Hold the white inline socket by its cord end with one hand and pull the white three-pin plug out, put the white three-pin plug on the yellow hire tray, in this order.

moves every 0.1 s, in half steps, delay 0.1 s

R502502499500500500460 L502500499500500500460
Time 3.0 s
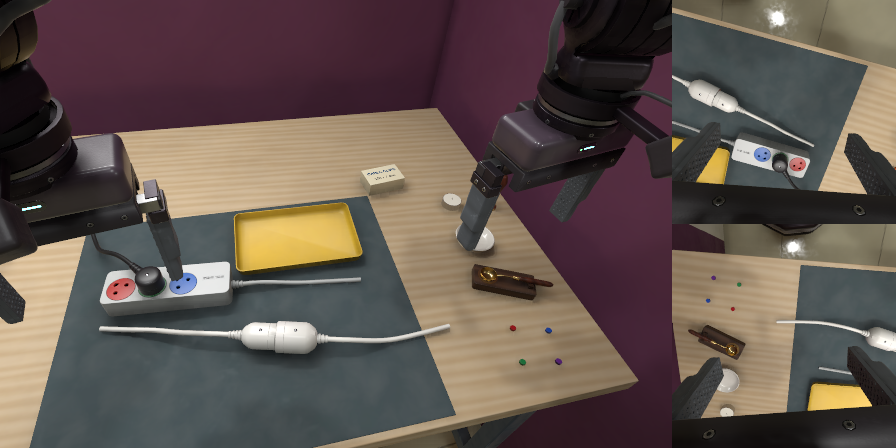C546 R550573320500600500407500463110e620489296 L455571297500600500407500463110e460490223

R496502498501496502500 L503502501502506499460
R489504497501492502500 L508506505505514497460
R481506500502488503500 L511508510510520496500
R474508500503484505500 L511508514513528494500
R471510499503480505500 L514508515515532493500
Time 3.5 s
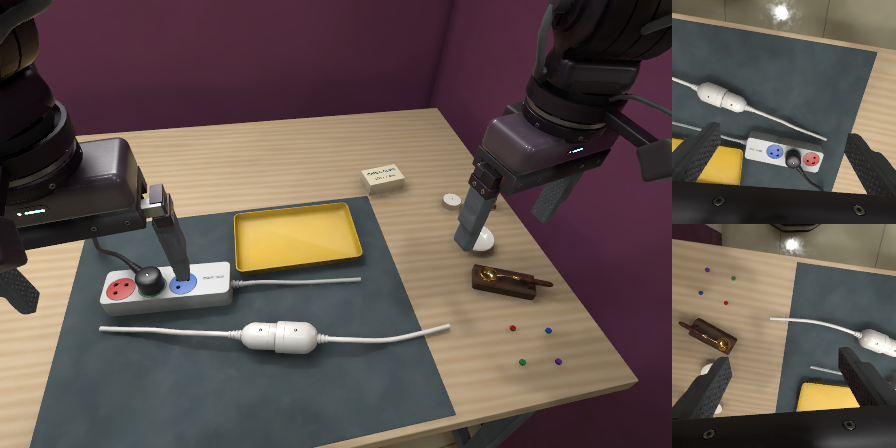C546 R546574320498600501411498455080e618490296 L456573299504600506402505479110e458491221

R471510499506480506500 L514510515515532493500
R472510501506480506500 L514510515513532494460e487518494
R472508501503480505500 L514508515513532494473e483526496
R472510501503482505500 L515508517515532493500e483528496
R469510500504482507500 L514510515514532492500e486524497
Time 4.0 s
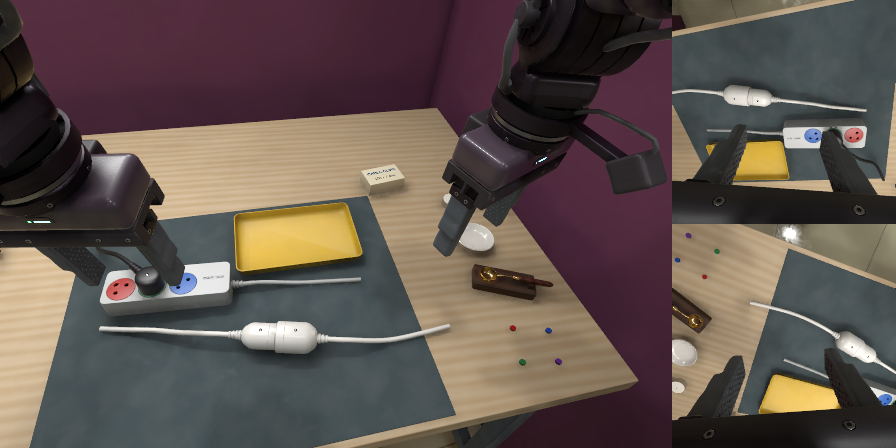C546 R537577321492600504421496439070e613491296 L460575304513598517401512511065e453497218

R471508499504480507500 L515510512512532493500e490520499
R471508499503480505500 L516508514513532494500e491522501
R471510499503480505500 L517508516515532493500e492522503
R471510499503482505500 L516508514515532493500
R471508499504482507500 L516508514515532493500
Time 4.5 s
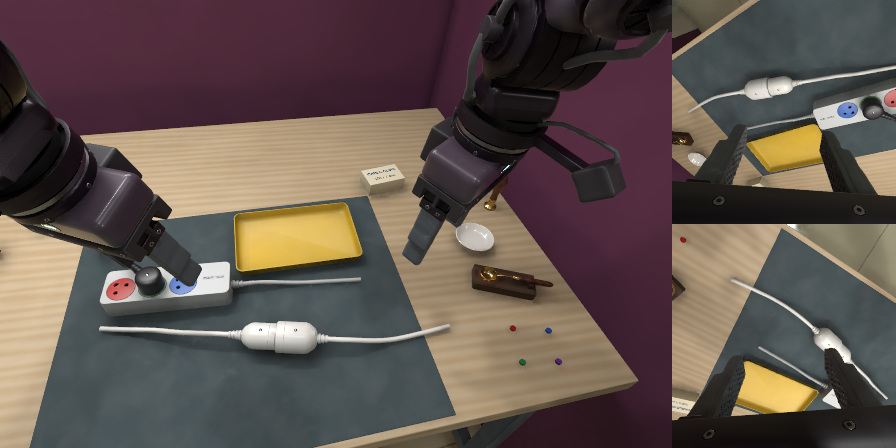C546 R528579321486599505434495425070e609493297 L463577309526594523411514543065e451502217

R474508500504480507500 L516508514513530494500
R472508501503480505500 L516508514513532494500
R472510501505482504500 L517508513512532493500
R471510499504480507500e482500497 L515508512512532493500
R471508499504480507500 L515508512515532493500
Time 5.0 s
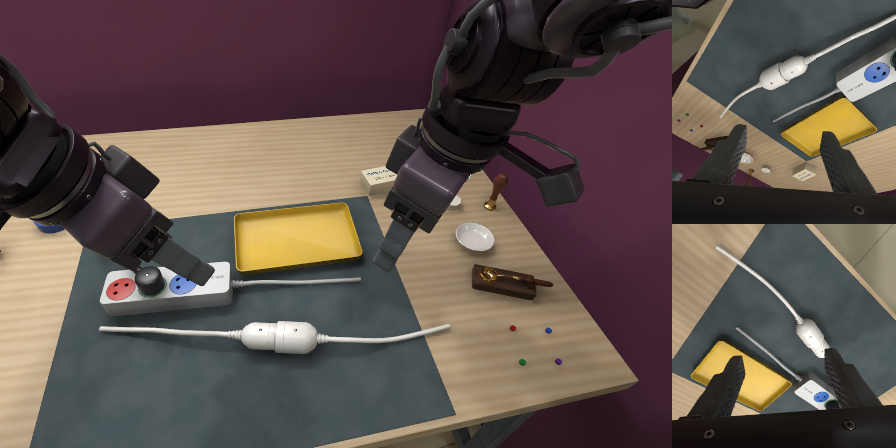C546 R520581321480598505450495413070e604494296 L467579313539589524430513570065e451505220

R471506499504482507500 L516508511515532493500
R473510498503482505500 L516508511515532493500
R473510498503480505500 L516508511513532494500
R472508501503480505500 L515508512513530494500
R472508501504480507500 L516508514515530493500
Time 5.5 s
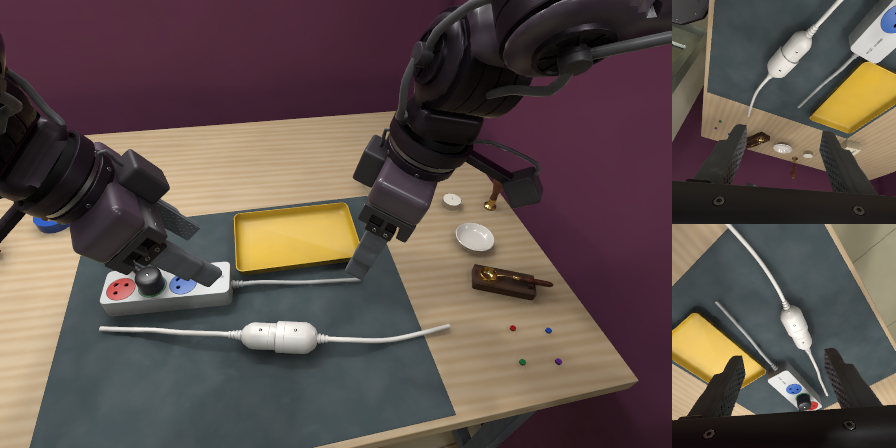C546 R511583321474597504468495405070e599496296 L470581317552583521455505589065e453507226

R473508498506482506500 L515508509512532493500
R473508498505482504500 L515508509513532494500
R471508499503480505500 L516508511515532493500
R471508499504480507500 L515510509515532493500
R471510499504480507500 L515508509513532494500
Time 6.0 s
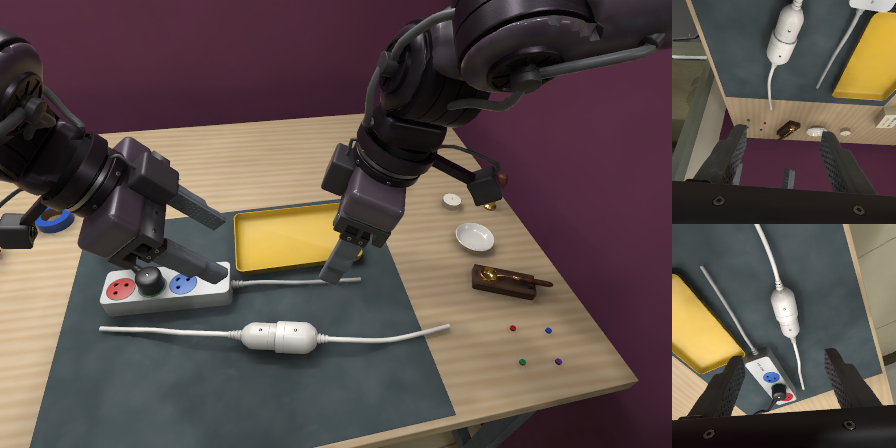C546 R502585321469595502487498401070e594498295 L474584320563577513485495599065e458509234

R476508499503484505500 L514508508511528495500
R482506497502486503500 L511506507509522495500
R490504499502492503500 L507504503505514497500
R497502499
hold
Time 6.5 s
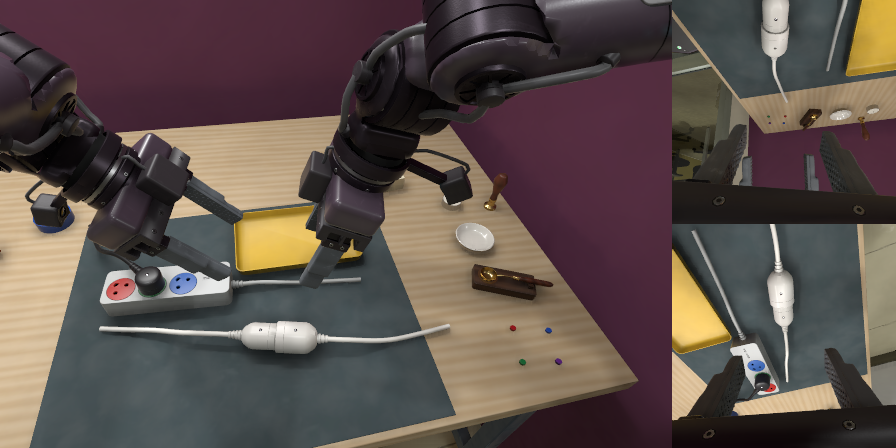C546 R497587321466594501497500400070e591500295 L476585322567574507503488599065e463511240

R502500496500500500500
L503500498
hold
hold
R506502499 L505502497
hold
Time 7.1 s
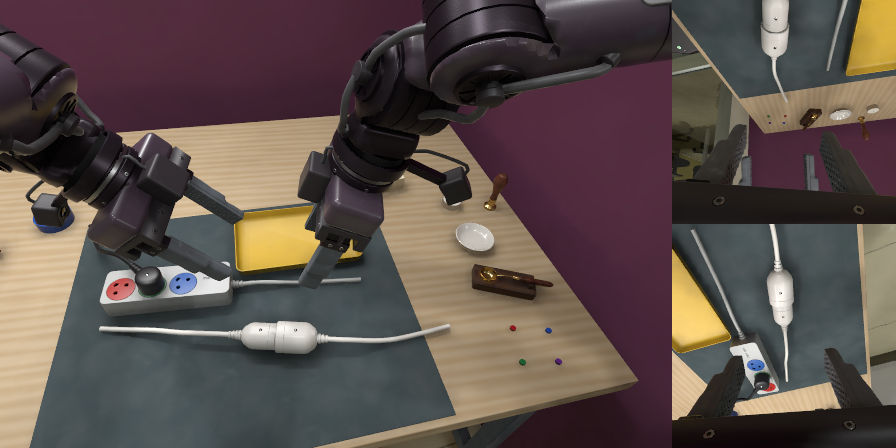C546 R497587321466594501497500400070e591500295 L476585322567574507503488599065e463511240

hold
L503500498
R503504498 L503504498
R503514498e495510496 L503514498e501514502
R502528499e495524496 L503528498e501528502
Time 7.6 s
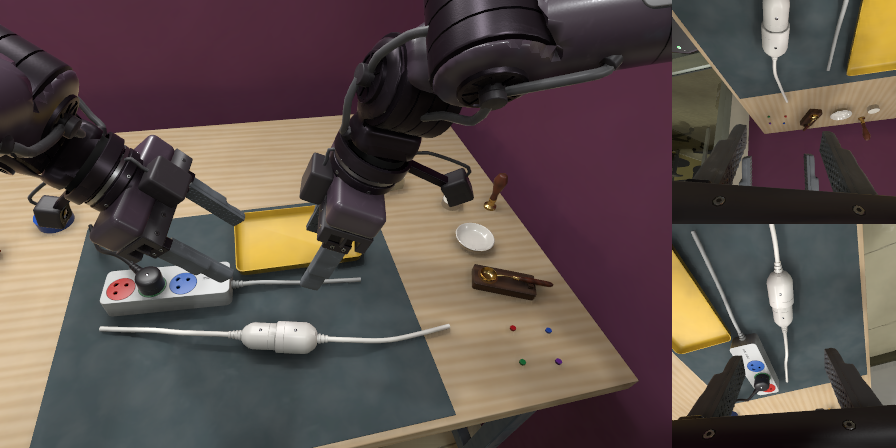C546 R498588321466594501497500400070e591501295 L476587322567574507503488599065e462512240

R502538499e497538499 L502538499e502540503
R502548499e497546502 L502546499e502546503
R503552498e497548502 L503550498e503550505
R503548498e497546499 L503548498e503548505
R503542498e497544499 L502544499e502546503
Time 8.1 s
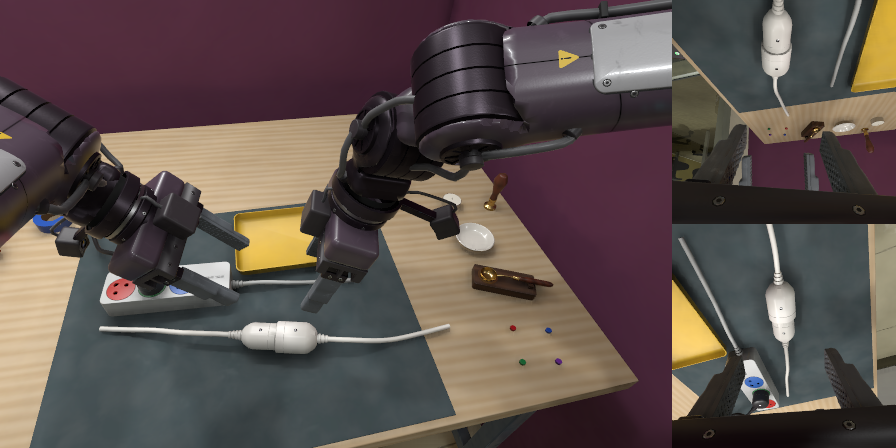C546 R498601321466594501497500400070e591513295 L476599322567574507503488599065e462524240

R502542499e497544499 L502542499e502546503
R502544499e497546499 L503544498e502546503
R503546498e498546501 L503546498e502548503
R503544498e498546501 L502544499e502548503
R502544499e497544499 L502542499e502546503
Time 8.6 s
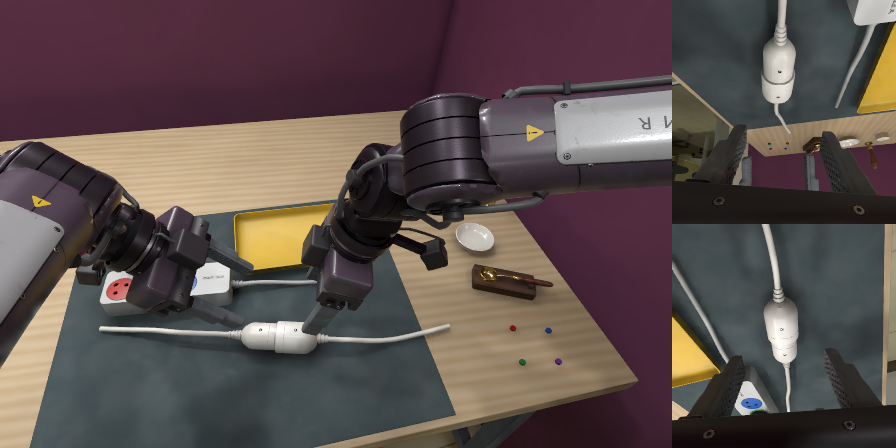C546 R498613321466594501497500400070e591525295 L476612322567574507503488599065e462537240

R502544499e497544499 L503542498e502546503
R502540499e497544499 L503540498e502546503
R503532498e499540498 L503534498e504542502
R503520498e499526498 L502520499e504528502
R502508499
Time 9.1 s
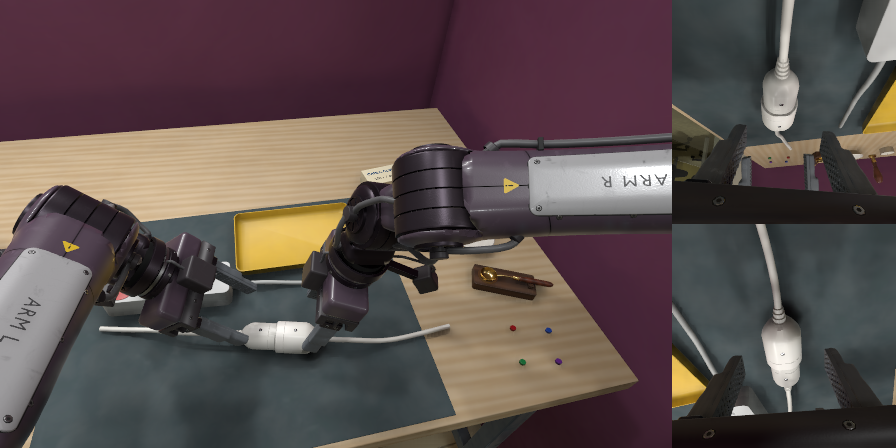C546 R498623321466594501497500400070e591536295 L476621322567574507503488599065e462547240

hold
hold
L503504498
hold
R502506499 L503506498
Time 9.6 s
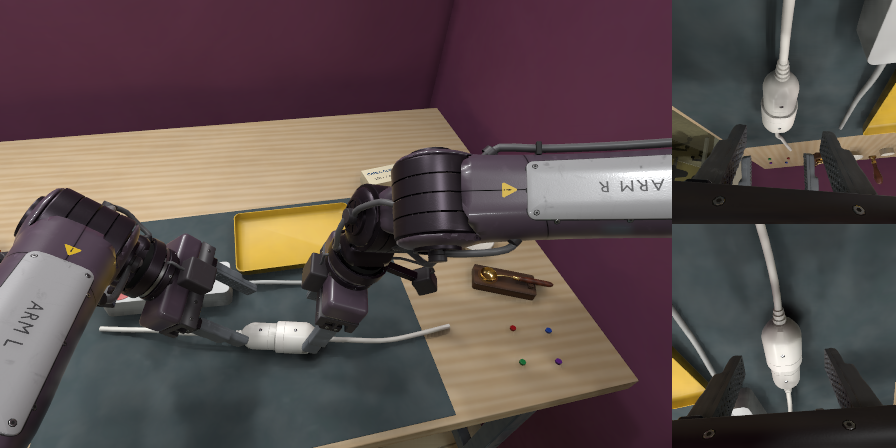C546 R498623321466594501497500400070e591536295 L476621322567574507503488599065e462547240

R498524501 L511526498502500499500
R493542504 L518544498
R489550502500498500500 L518552498
R491548501 L518548498501500502500
R494540499 L517540497
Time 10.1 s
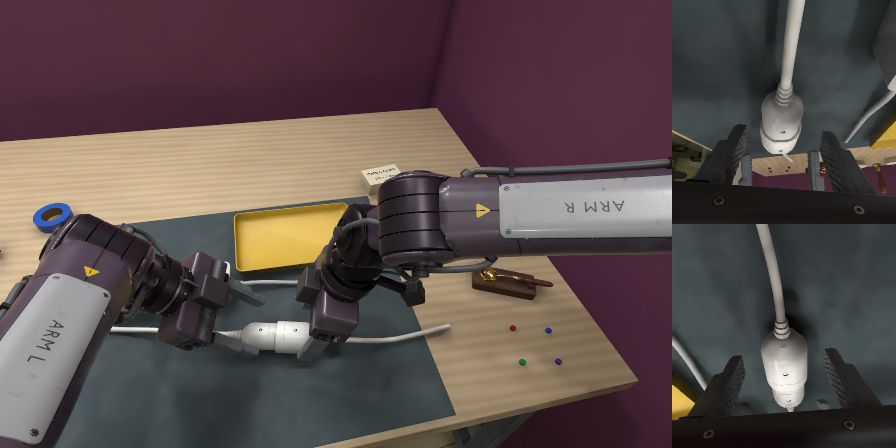C546 R495633322466594500498500400070e587543295 L480632322567574507503487599065e462552241

R496532498501500502460 L512532497
R499522498500500500460 L506520499
R502512499500500500460 L504508500500500500460
L503504498500500500460
R503502498500500500460 L503504498500500500460
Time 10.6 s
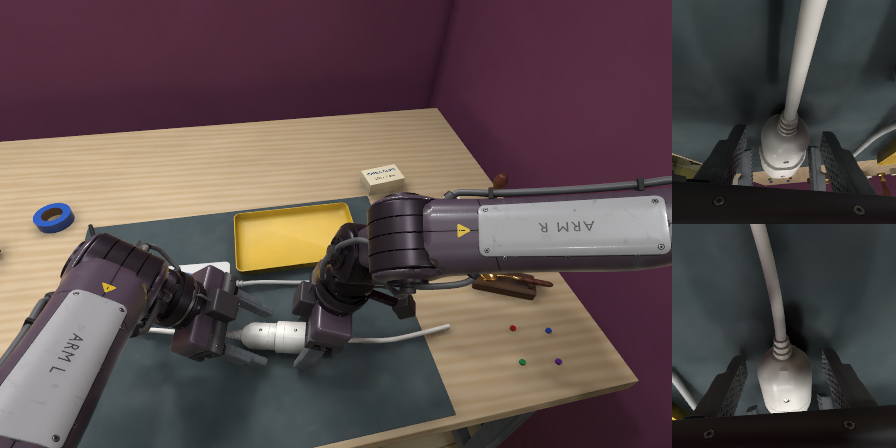C546 R495638321466594500498500400051e586546296 L481637322567574507503487599065e462555241

R502500499500502500460
R502500499501502502490 L502502499500500500460
R502500499501500502490 L502502499500500500460
R503500501500500500490 L503502498500500500490
L503502498500500500490
